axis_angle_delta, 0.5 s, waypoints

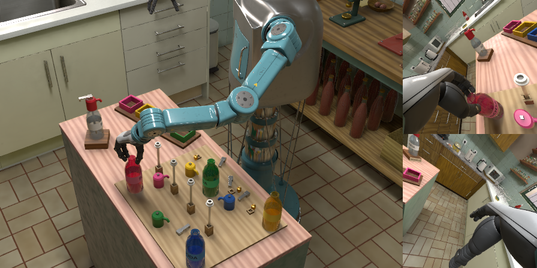R 357 -426 1124, 0 0 -100, 100 0 0, 96, tips 15 -12 123, 21 106 124, 4 106 125. L 590 421 1026, 0 1 -100, -76 65 0, 28, tips 15 -25 124, 24 -69 125, 7 -68 125. Base. Camera 609 1622 2098, -16 -76 -63, -98 20 0

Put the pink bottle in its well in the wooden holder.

left position: 0.0 0.0 0.0; gripper: 1.9; thumb: -0.1 -0.2 0.0; index: 0.0 0.9 0.0; middle: -0.1 0.4 0.0
base: 0.0 0.0 0.0
